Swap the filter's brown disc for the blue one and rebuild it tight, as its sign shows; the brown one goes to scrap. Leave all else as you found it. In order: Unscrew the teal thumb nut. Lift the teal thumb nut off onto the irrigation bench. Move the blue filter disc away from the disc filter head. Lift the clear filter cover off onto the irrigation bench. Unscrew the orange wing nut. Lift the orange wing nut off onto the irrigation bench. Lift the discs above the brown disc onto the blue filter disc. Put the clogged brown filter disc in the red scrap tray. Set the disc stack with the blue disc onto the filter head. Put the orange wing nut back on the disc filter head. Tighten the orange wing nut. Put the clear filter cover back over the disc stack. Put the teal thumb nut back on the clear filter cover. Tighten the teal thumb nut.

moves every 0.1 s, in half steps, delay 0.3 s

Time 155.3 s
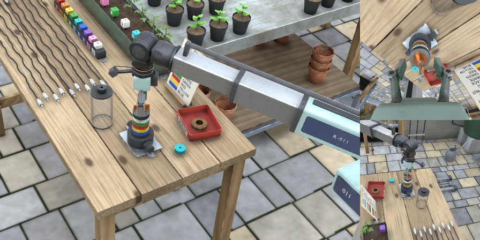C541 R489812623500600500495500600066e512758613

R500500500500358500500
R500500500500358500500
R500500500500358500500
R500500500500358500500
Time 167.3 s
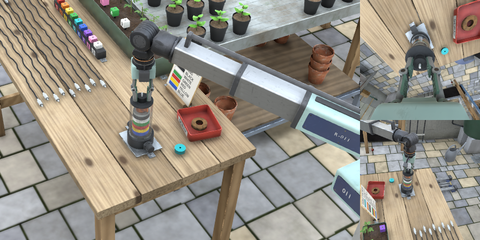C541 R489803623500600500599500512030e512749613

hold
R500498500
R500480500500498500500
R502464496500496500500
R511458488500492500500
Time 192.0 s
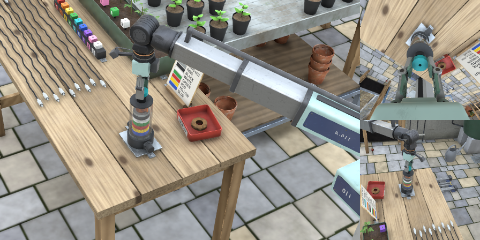C541 R489798623500600500524500597036e512745613

R500500500500426500500
R500500500500380500500
R500500500500356500500
R500500500500346500500
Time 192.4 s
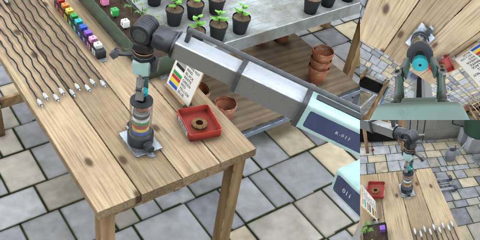C541 R489798623500600500517500598049e512745613

R500500500500344500500
R500500500500342500500
R500500500502342499500
R500500500502342499500
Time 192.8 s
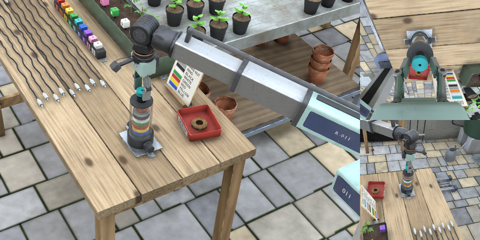C541 R489798623500600500442500581049e512745613

R500500500500344500500
R500500500500344500500
R500500500500344500500
R500500500500342500500
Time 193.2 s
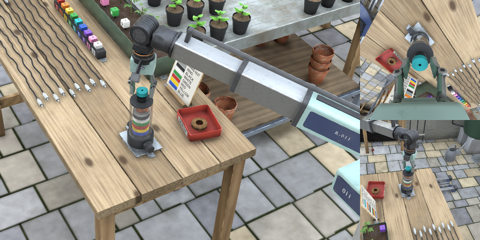C541 R489798623500600500400500505049e512745613

R500500500500342500500
R500500500500342500500
R500500500500344500500
R500500500502344499500
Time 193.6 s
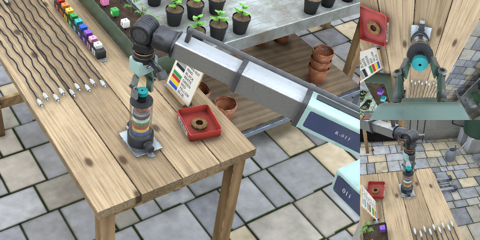C541 R489798623500600500433500426049e512745613

R500500500502344499500
R500500500502342499500
R500500500500342500500
R500500500500342500500
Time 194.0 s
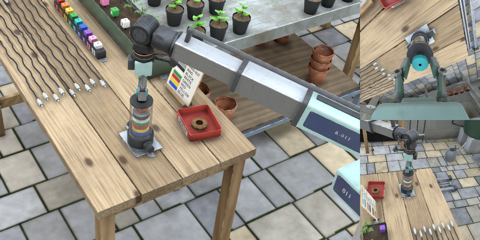C541 R489798623500600500516500401049e512745614

R500500500500344500500
R500500500500344500500
R500500500500344500500
R500500500500362500500
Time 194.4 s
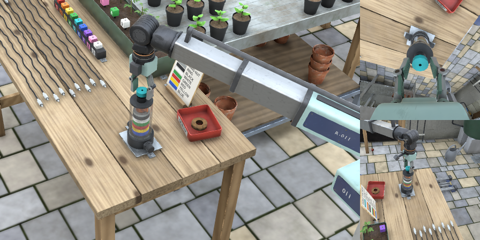C541 R489798623500600500587500451049e512745613

R500500500500394500500
R500500500500434500460
R500500500500466500460
R500500500500486500460
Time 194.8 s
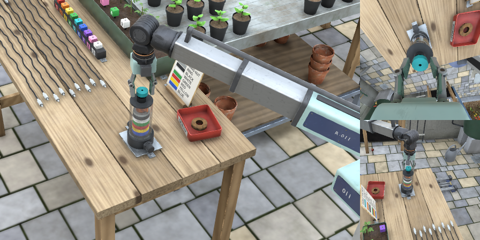C541 R489798623500600500597500524049e512745613

R500500500500496500465
hold
hold
R500500500500526500500
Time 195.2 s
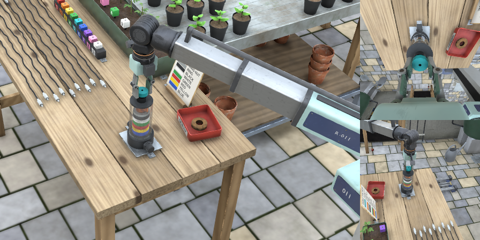C541 R489798623500600500585500552034e512745614

R500500500500572500500
R500500500500614500500
R500500500500638500500
R500500500500646500500
R500500500500648500500
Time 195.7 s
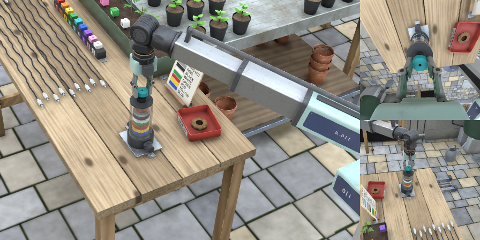C541 R489798623500600500595500533034e512745614

R499500498500648500500
R499500498500648500500
R499500498500648500500
R500500500500648500500
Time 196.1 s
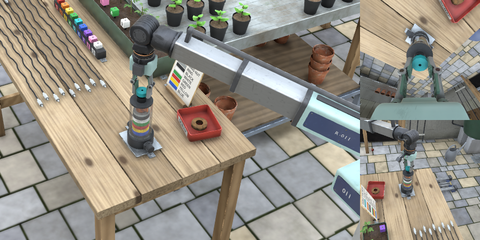C541 R489798623500600500588500453034e512745613

R500500500500650500500
R500500500500650500500
R500500500500650500500
R500500500500648500500
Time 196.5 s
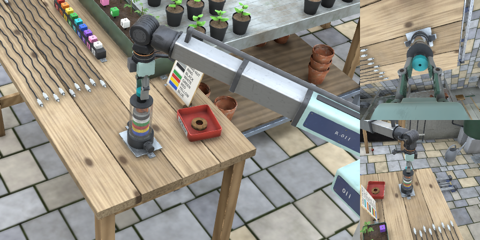C541 R489798623500600500524500403034e512745613

R500500500500648500500
R500500500500648500500
R500500500500648500500
R500500500500650500500
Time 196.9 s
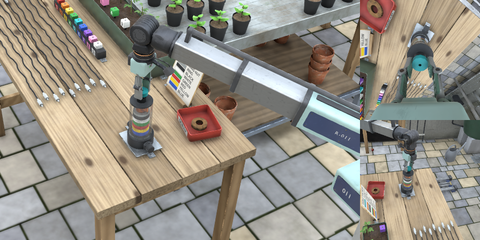C541 R489798623500600500443500418034e512745613

R500500500500650500500
R500500500500650500500
R500500500500648500500
R500500500500648500500
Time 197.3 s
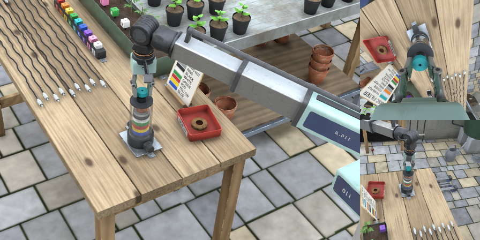C541 R489798623500600500401500488034e512745613

R500500500500648500500
R500500500500648500500
R500500500500650500500
R500500500500650500500
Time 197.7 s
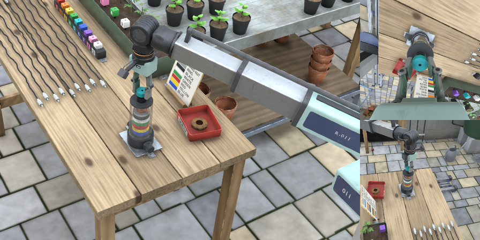C541 R489798623500600500425500566034e512745613

R500500500500624500500
R500500500500578500500
R500500500500536500500
hold
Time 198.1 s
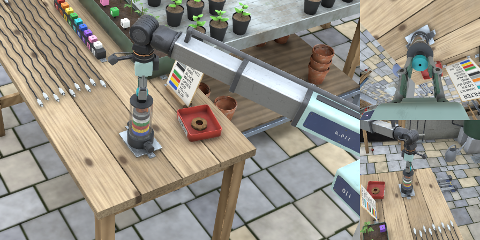C541 R489798623500600500500500600034e512745613

hold
hold
R500500500500500500512
hold
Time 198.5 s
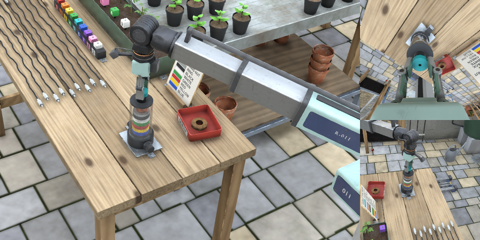C541 R489798623500600500524500597034e512745613

hold
hold
R500500500500492500500
R500500500500450500500
R500500500500402500500
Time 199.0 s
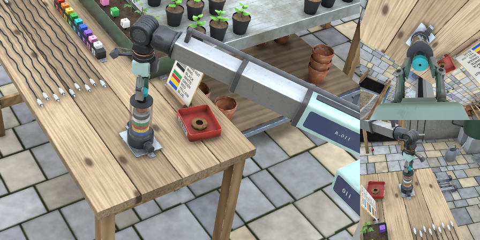C541 R489798623500600500524500597045e512745613

R500500500500364500500
R500500500500348500503
R500500500500344500500
R500500500500344500500
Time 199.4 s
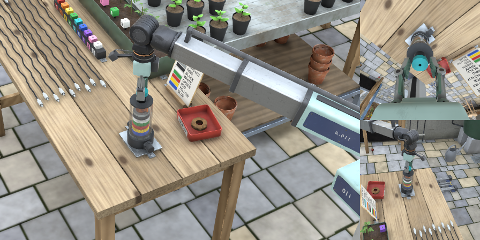C541 R489798623500600500502500600046e512745613

R500500500500344500500
R500500500500344500500
R500500500500342500500
R500500500500342500500
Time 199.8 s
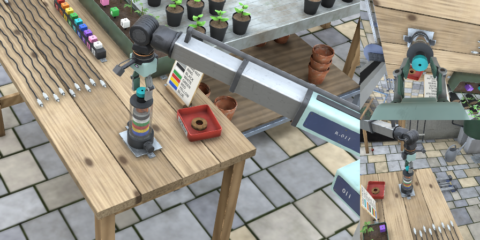C541 R489798623500600500425500566049e512745613

R500500500500342500500
R500500500500344500500
R500500500500344500500
R500500500500344500500
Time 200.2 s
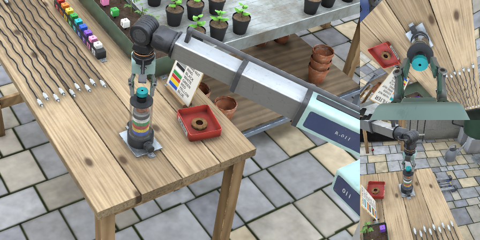C541 R489798623500600500401500483049e512745613

R500500500500342500500
R500500500500342500500
R500500500502342499500
R500500500502344499500
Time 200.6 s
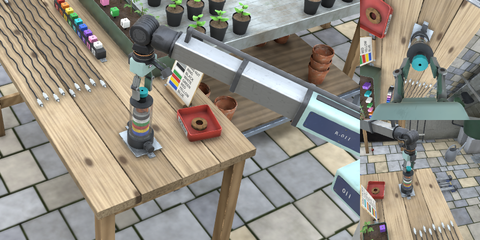C541 R489798623500600500451500413049e512745614

R500500500500344500500
R500500500500344500500
R500500500500342500500
R500500500500342500500
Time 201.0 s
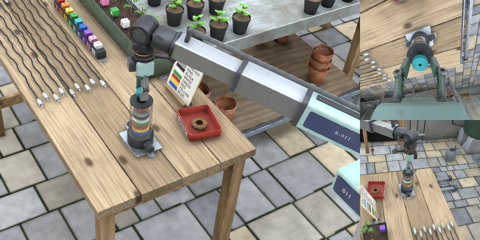C541 R489798623500600500537500407049e512745613

R500500500500342500500
R500500500500348500500
R500500500500378500500
R500500500500414500460
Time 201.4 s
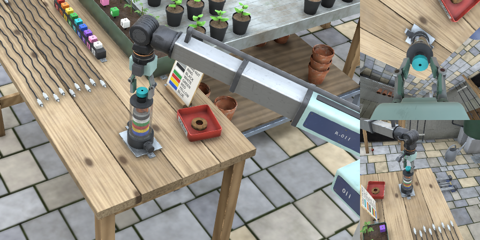C541 R489798623500600500592500460049e512745613

R500500500500452500460
R500500500500478500460
hold
R500500500500500500464
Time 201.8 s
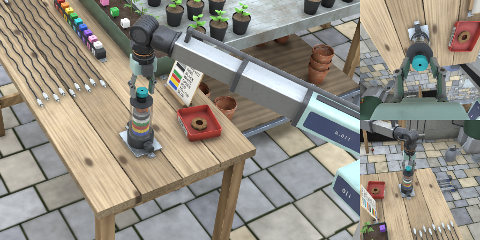C541 R489798623500600500590500543049e512745613

hold
R500500500500508500500
R500500500500546500500
R500500500500592500500
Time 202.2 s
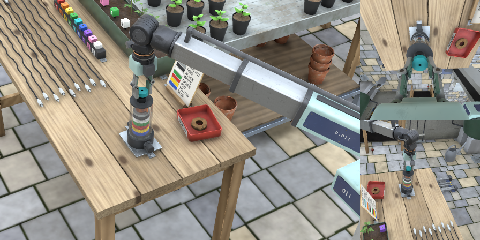C541 R489798623500600500586500552034e512745613

R500500500500628500500
R500500500500644500500
R500500500500648500500
R500500500500648500500
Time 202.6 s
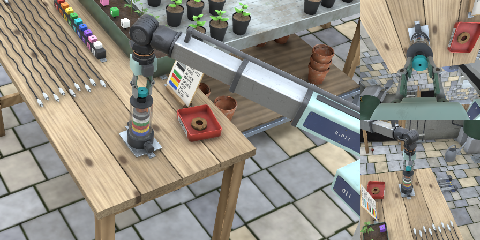C541 R489798623500600500594500533034e512745613

R499500498500648500500
R499500498500648500500
R499500498500650500500
R500500500500650500500
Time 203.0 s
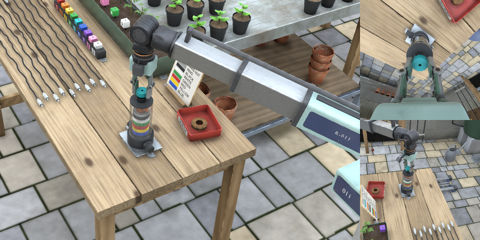C541 R489798623500600500588500453034e512745614

R500500500500648500500
R500500500500648500500
R500500500500648500500
R500500500500650500500
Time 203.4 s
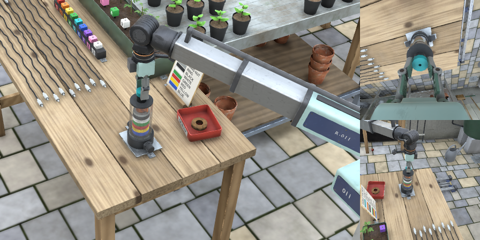C541 R489798623500600500534500406034e512745613

R500500500500650500500
R500500500500650500500
R500500500500648500500
R500500500500648500500
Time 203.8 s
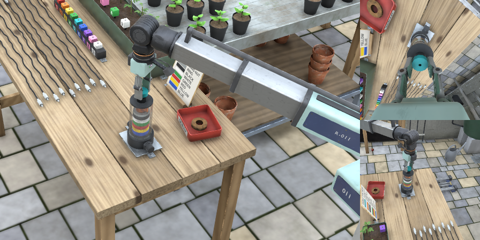C541 R489798623500600500452500412034e512745613

R500500500500648500500
R500500500500650500500
R500500500500650500500
R500500500500648500500
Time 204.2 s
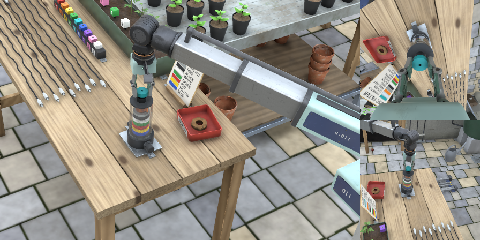C541 R489798623500600500401500488034e512745613

R500500500500648500500
R500500500500648500500
R500500500500650500500
R500500500500642500500
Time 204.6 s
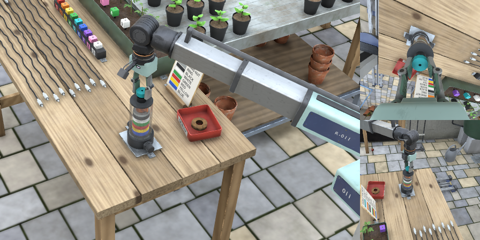C541 R489798623500600500425500567034e512745613

R500500500500602500500
R500500500500556500500
hold
hold
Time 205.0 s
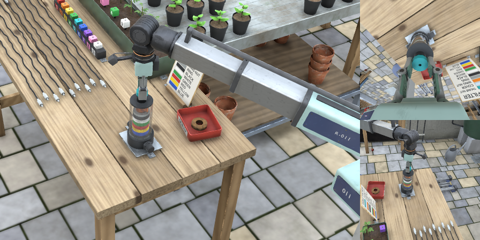C541 R489798623500600500500500600034e512745613

hold
hold
R500500500500500500512
hold
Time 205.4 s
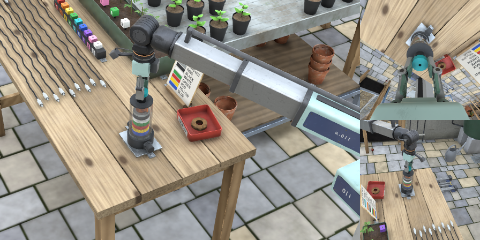C541 R489798623500600500524500597034e512745613

hold
hold
hold
hold
R500500500500474500500
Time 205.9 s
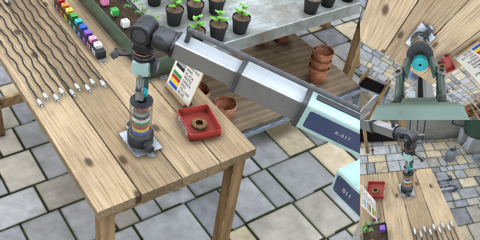C541 R489798623500600500524500597046e512745613

R500500500500430500500
R500500500500388500503
R500500500500364500500
R500500500500356500500
R500500500500352500500
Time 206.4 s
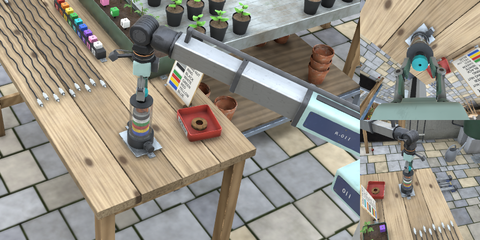C541 R489798623500600500503500600046e512745613

R500500500500352500500
R500500500500352500500
R500500500500352500500
R500500500500352500500
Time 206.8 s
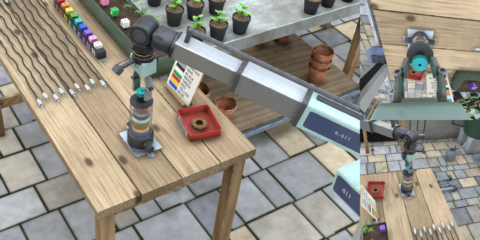C541 R489798623500600500430500571049e512745613

R500500500500352500500
R500500500500352500500
R500500500500352500500
R500500500500352500500
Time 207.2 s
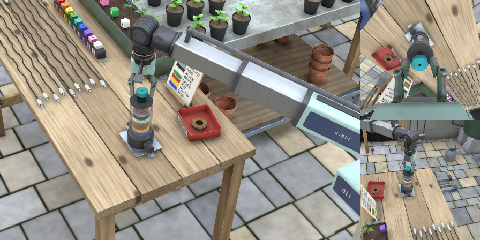C541 R489798623500600500400500495049e512745613

R500500500500354500500
R500500500500354500500
R500500500500354500500
R500500500500352500500
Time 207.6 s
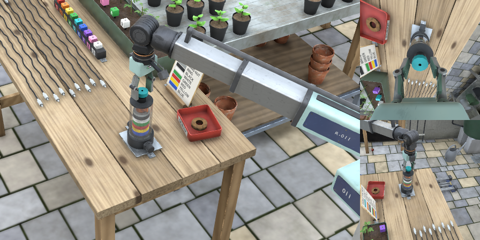C541 R489798623500600500437500422049e512745614

R500500500500352500500
R500500500500352500500
R500500500500352500500
R500500500501352502500
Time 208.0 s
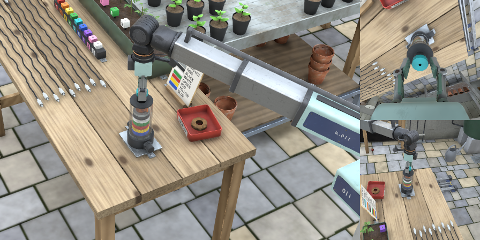C541 R489798623500600500516500401049e512745614

R500500500501372502500
R500500500500408500500
R500500500500446500460
R500500500500476500460
